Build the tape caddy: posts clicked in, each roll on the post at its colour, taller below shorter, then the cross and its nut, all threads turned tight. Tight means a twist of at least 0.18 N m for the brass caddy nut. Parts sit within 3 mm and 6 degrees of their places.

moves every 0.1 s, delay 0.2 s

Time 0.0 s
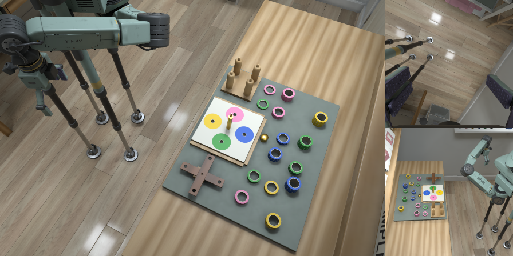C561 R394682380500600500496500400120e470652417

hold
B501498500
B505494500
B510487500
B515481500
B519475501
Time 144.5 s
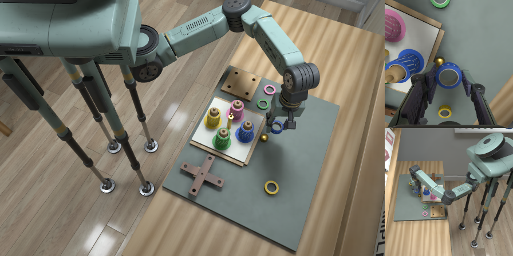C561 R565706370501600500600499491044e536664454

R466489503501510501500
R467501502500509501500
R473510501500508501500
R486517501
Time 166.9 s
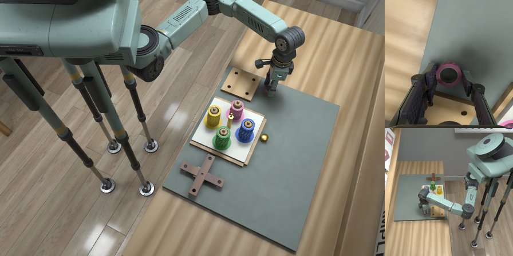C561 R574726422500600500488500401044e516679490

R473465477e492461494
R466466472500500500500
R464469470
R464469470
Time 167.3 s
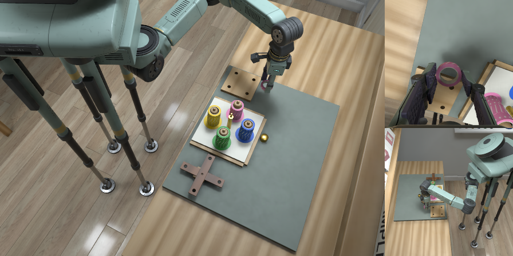C561 R564711414501600501488501401044e514666487

R463469469e505486488
R461471468
R463481469
R467495472
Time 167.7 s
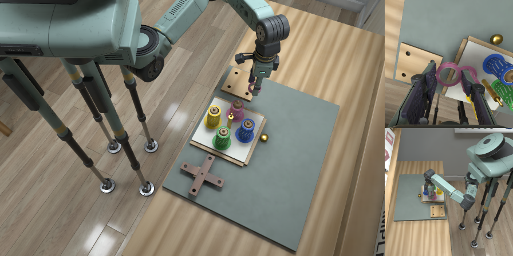C561 R548698401501600500488501401044e515658482

R475510480
R487521489
R496521496
hold
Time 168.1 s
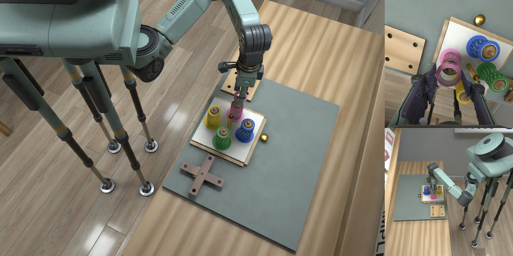C561 R538701392500600501488501401044e517656478

R500503500
hold
hold
R500504501
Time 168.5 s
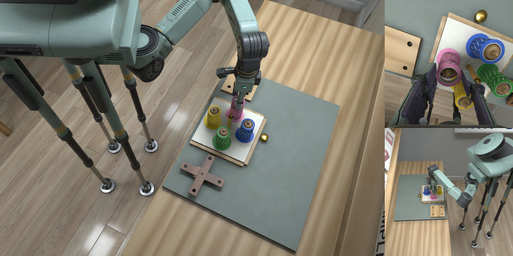C561 R538704392500600500488500401044e518658479

R500509501
R500511501
R500510501
R500506500
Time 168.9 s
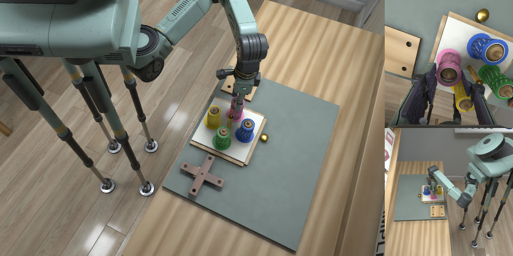C561 R538707392500600500488500401044e518659479

hold
R500500500
hold
R500500500500500500513
hold
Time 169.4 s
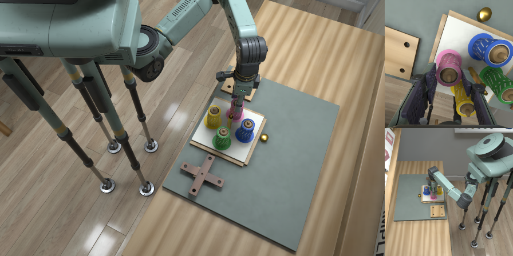C561 R538708392500600500488500401044e518660479

hold
hold
R500498500
R500487500
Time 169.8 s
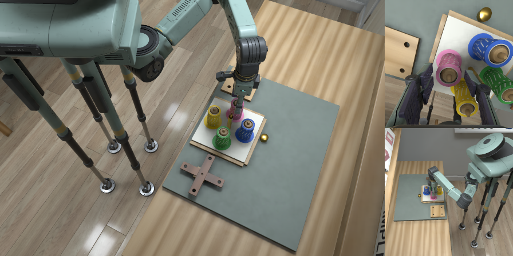C561 R538708392500600500488500401057e519660479

R500475499
R497472495500497500500e496483493
R494477491500493500500e497482490
R491486484500487500500e504488486
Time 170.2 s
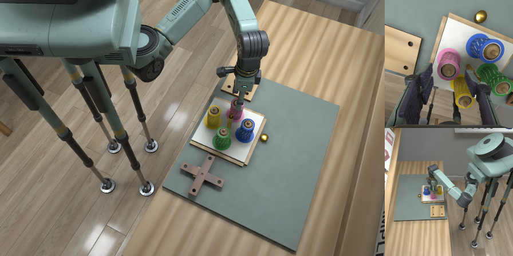C561 R537700391500600500490500401057e518656478

R489495478500483500500e511497483
R487499475500482500500e515500480
R487500476500482500500e515501480
R487500476500482500500e515501479
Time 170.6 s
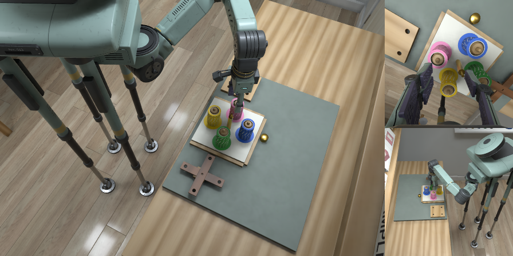C561 R532696382500600500515500401057e521653471

R486501476500481501500e514502478
R487501476500481501500e514503477
R487501476499481500500e513503476
R487502476499481500500e513503476
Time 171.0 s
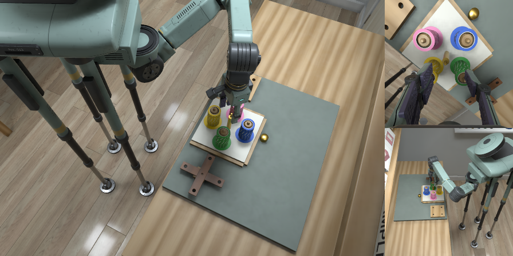C561 R526696371500600501542501409057e527653461

R487504476500482500500e513504475
R487506476500482500500e512505474
R486509475500481500500e511506473
R487516476500481500500e510506475
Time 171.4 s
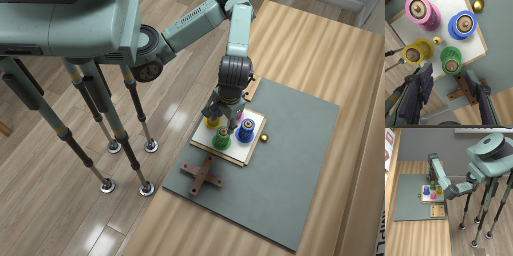C561 R521698361500600500565500424057e532654450

R487524476499482500500e513514474
R487534476499482500500e512514475
R487541477500482500500e512518475
R489538481500485500500e512523477
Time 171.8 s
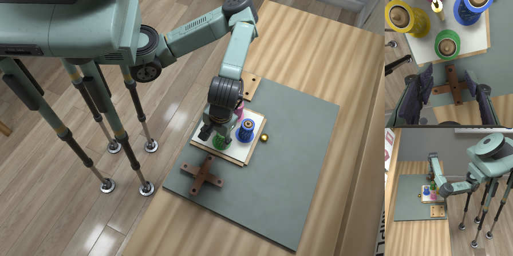C561 R516708352500600500581500441057e537659439

R492531486499489500500e509520483
R496517493e503507492
R499505498e500501498
R500500500500500500500
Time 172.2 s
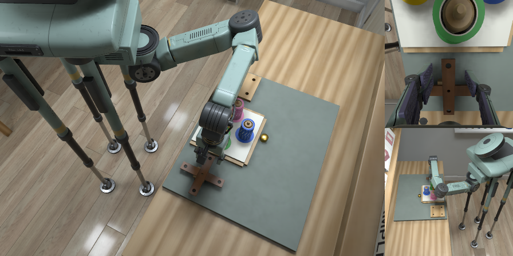C561 R512721346500600500590500456057e541665431

hold
R500501500
R500506500
R500513500
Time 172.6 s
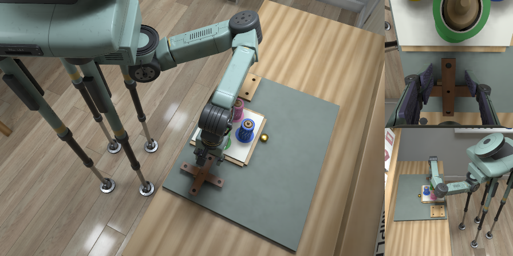C561 R512721346500600500590500456057e541665431

R500514500
R500510500
R500504500
hold
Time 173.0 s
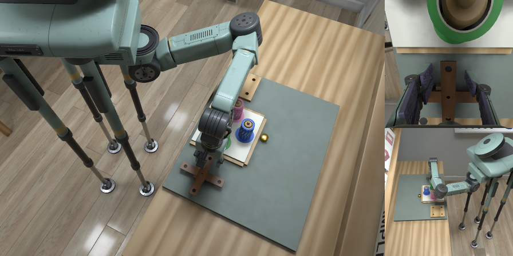C561 R512726346500600500590500455057e542668431

hold
R500500500500499500464
hold
R500500500500500500500
hold
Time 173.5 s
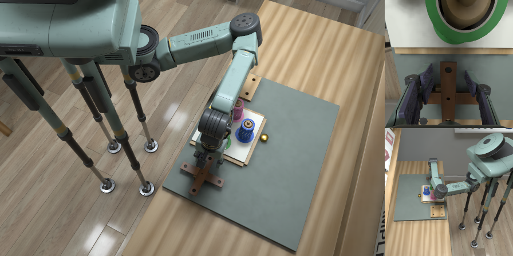C561 R512726346500600500590500456052e542668431

hold
hold
hold
hold
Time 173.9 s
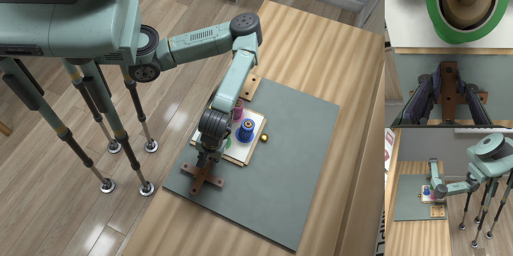C561 R512726346500600500590500456028e542668431

R501493501
R502481503
R504467507
R507455513
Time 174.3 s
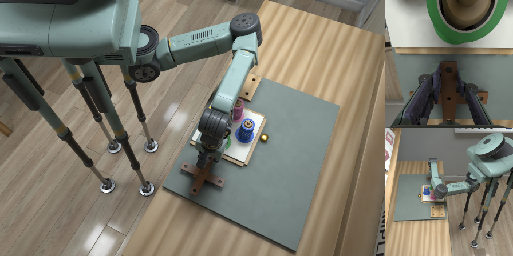C561 R513724346500600500590500456028e541666432

R510452519
R512457523
R517467529
R522478538
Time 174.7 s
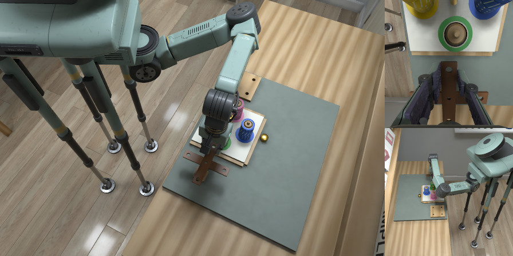C561 R516706352500600500590500456028e538660440

R525488546
R526494548
R527497548e481504548
R527500548e477502547
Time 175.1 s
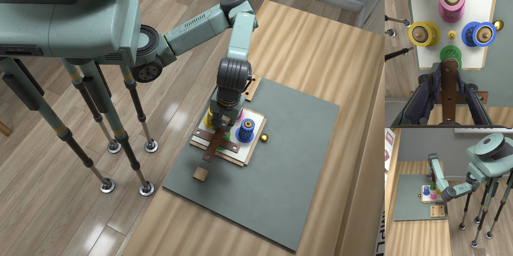C561 R525698369500600500590500456028e534663458

R522503541e479503538
R516507529e481498528
R509507515e486493516
hold
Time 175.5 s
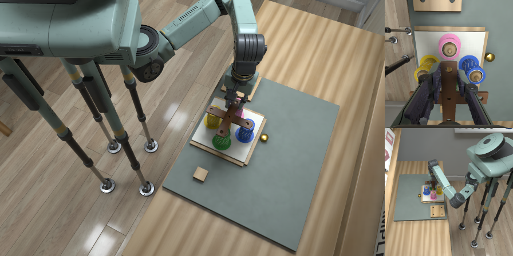C561 R535698387500600500590500456028e525663474

R501501501
hold
hold
R500502500
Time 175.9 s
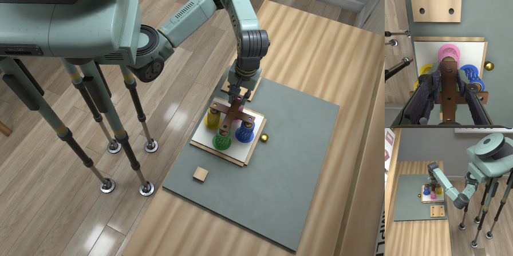C561 R537699390500600501590500456028e523662476

R500504499
R500505499
R500506500
hold
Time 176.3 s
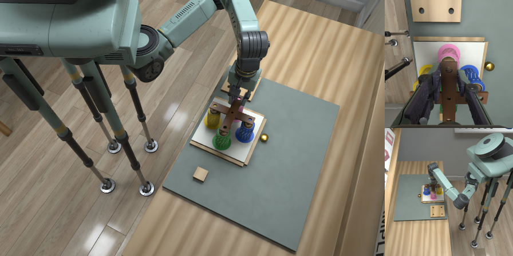C561 R537701389500600500590500456028e523663476

R500502500
hold
hold
R500505500
R500510500
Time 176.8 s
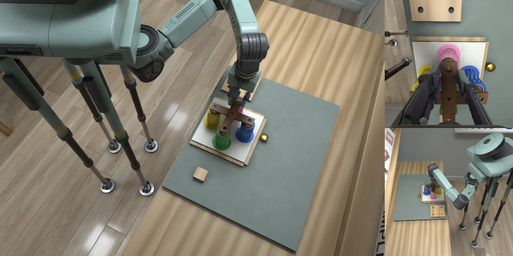C561 R536702389500600500590500456028e523663476

R500510500
R500507500499500500500
hold
hold
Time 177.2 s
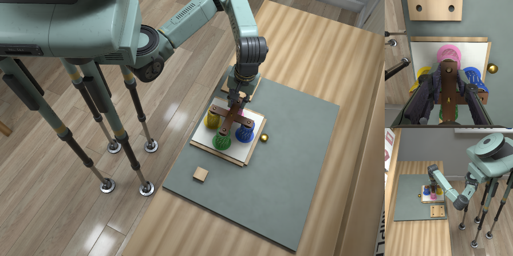C561 R536706389500600500590500456028e524665476

hold
R500500500500500500510
hold
hold
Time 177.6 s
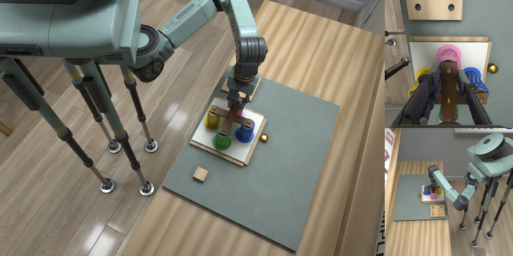C561 R536706389500600500590500456033e524665477

hold
R500493500
R501481499500498500500
R503477498500494500500
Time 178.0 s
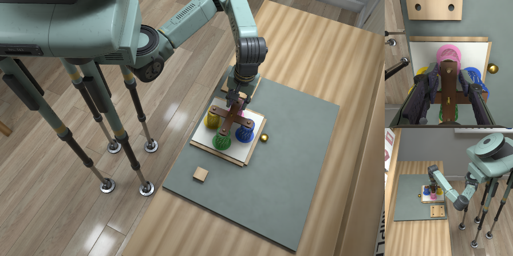C561 R536705389500600500590500456038e523665477

R506481495500487500500
R509488493500482500500
R510494492500481500500
R510497493500482500500
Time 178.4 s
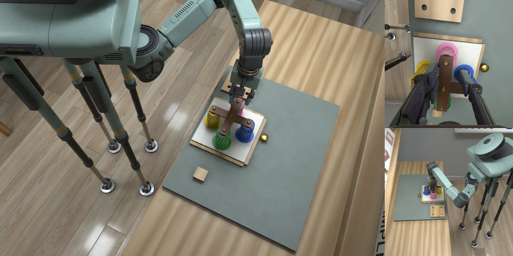C561 R539697387500600500597500475038e522658474

R510498493500481500500
R509499493500481500500e501493492
R509500493500481500500e507502492
R510501493500481499500e508504491
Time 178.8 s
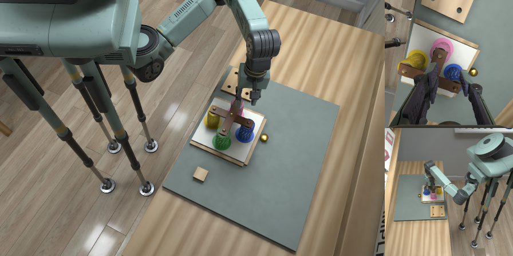C561 R543696385500600500600500499038e522654471

R510502493500481500500
R509502493500481500500
R510501493500481500500e502495492
R510501493500481500500e507503491
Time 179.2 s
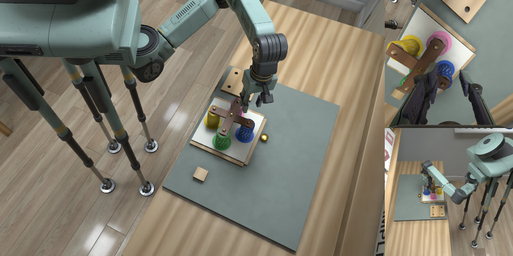C561 R548696381500600500595500530038e524654467

R509501493500481500500e508506492
R509502492500481499500e505501492
R509501492500481499500
R509501493500482500500e503497492
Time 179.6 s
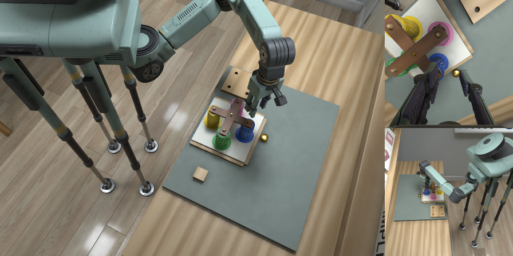C561 R552697378500600500583500556038e527655463

R510501493500482500500e507505492
R510502493500481500500e508507491
R509502493500481500500
R509503493500481500500
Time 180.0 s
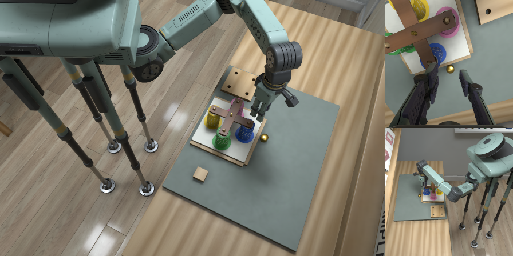C561 R556698375500600500565500576038e529655460

R509504493500481499500e503499492
R510509493500481500500e508510493
R510516493500482500500e510514494
R509529493500482500500e509514496
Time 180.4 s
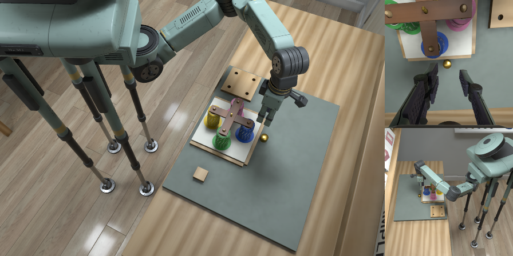C561 R559700372500600500544500590038e531656456

R508544493500483500500
R507548494500485500500
R505541496500490499500
R502526498500495499500
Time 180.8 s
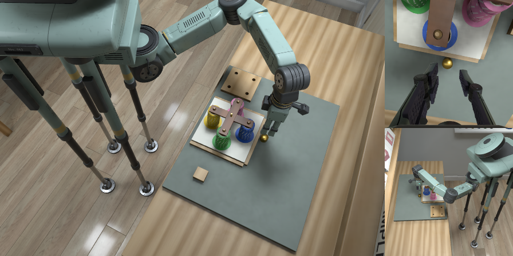C561 R563716370499600500521500598038e535663455

R501511499
R501502500
R500500500499500500500
hold
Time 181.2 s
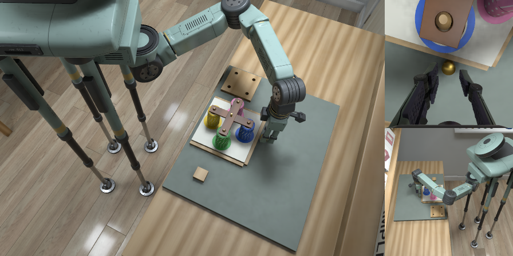C561 R563723369500600501516499599038e536665455

hold
R499508500
R499516501
R499516501
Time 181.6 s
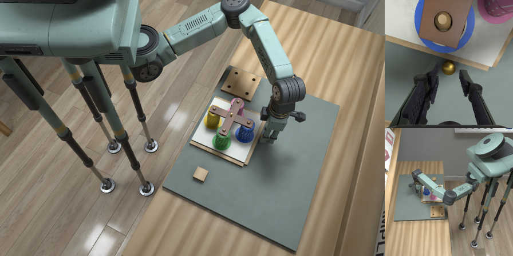C561 R563724369500600500516500599038e536666455

R499510500
R499506500
R499504500
hold
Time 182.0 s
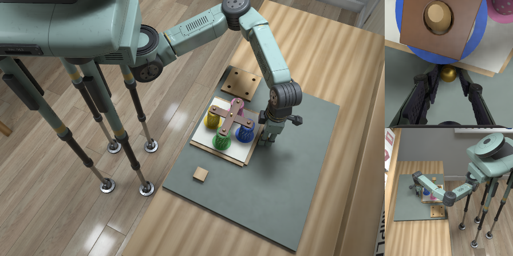C561 R563729369500600500516500599038e536668456

hold
hold
R500500500500500500482
hold
hold
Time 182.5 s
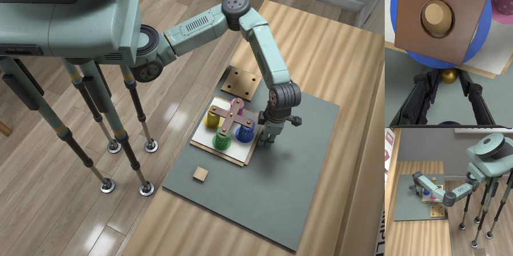C561 R563729369500600500516500599037e536668456

hold
hold
hold
R500496500
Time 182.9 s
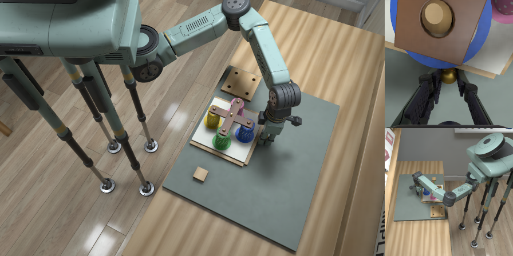C561 R563729369500600500516500599027e536668456

R501488500500500500504
R500476501500498500500
R496464501500495500500
R491454503500492500500
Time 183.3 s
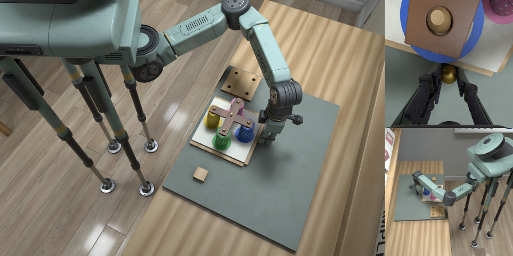C561 R563725369500600500515500599027e536666456

R486449504501488500500e492483501
R483454505501485500500e495491502
R480464505500483501500e493489504
R478477506500481501500e489485507
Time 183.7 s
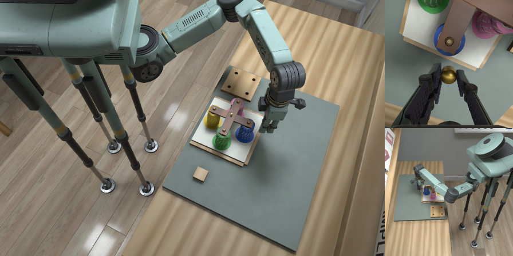C561 R556703371501600500496500600027e532659456

R477488506500481501500e490489509
R478494506500481500500e497502509
R479497507500481500500e498503509
R478497507501481501500e494497509
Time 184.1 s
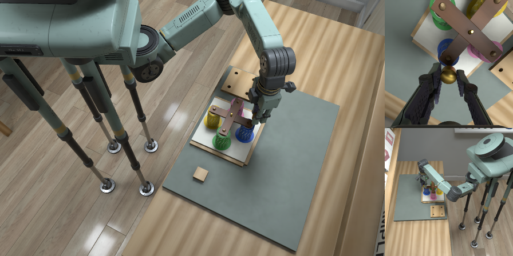C561 R547698374501600499468501595027e529655460

R478497506501481501500e496499507
R478497506500481501500e498504507
R479498506500481501500e494498509
R480501506500482500500e490492509
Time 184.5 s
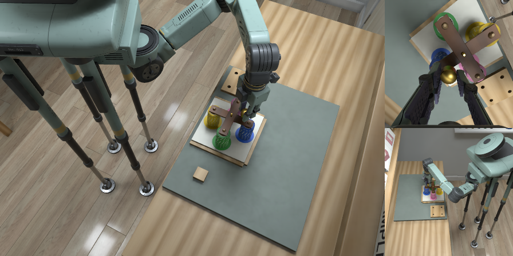C561 R539697376500600500446500584027e527655464

R482505505500485500500e494497507
R487506504500489501500e500505505
hold
hold
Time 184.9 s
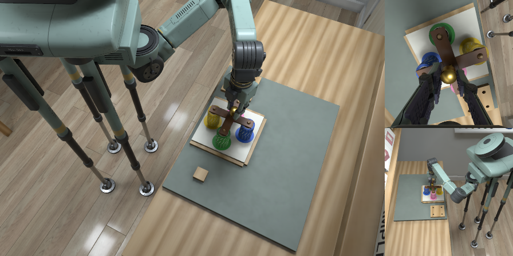C561 R531699378500600500428500570027e525654467

R500500500
hold
R500501500
R500502500
R499504500
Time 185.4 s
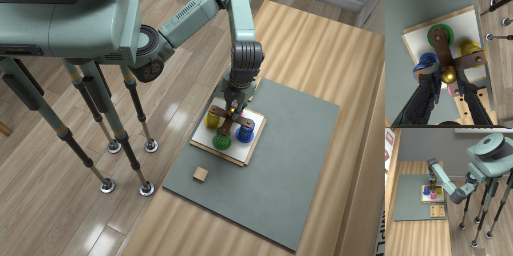C561 R531699378500600500428500570027e525655467

R500506500
R500507500
R500508500
R500507500
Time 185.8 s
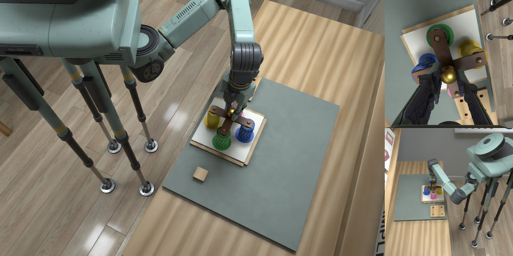C561 R531701378500600500428500570027e525656467

hold
hold
R501502500500522499500
R501502500500545499500
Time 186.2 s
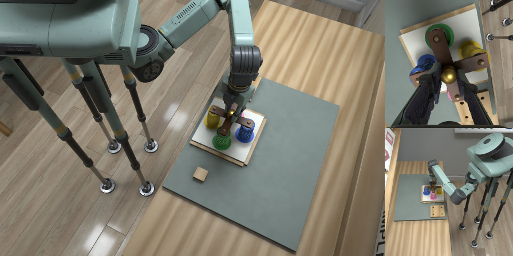C561 R531703378500600500428500570027e525656467

R501502499500555500500e518530493
R501502499500556500500e511519495
R500502499500557500500e505509498
R500502499499557500500e501503500
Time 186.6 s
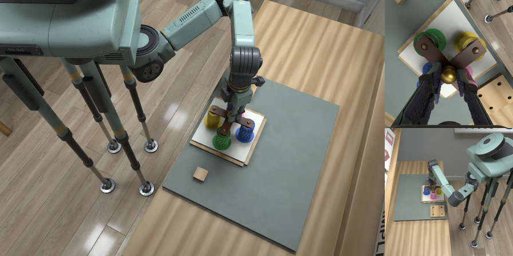C561 R531703378500600500490500600027e531665465

R500501499499555500500e498497501
R500501499499556500500e500500500
R499501499499557500500e501502500
R499501499499556500500e501503500
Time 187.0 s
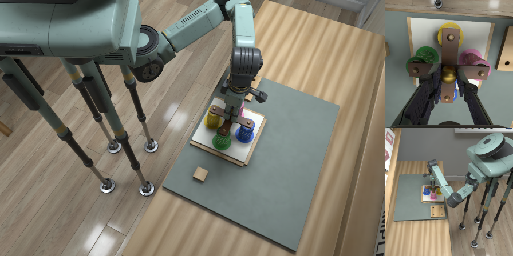C561 R531703378500600500565500576027e531665465

R499501499499556500500e502505499
R499501500500556500500e500501501
R499501500500556500500e498497501
R499501500500555500500e500501501
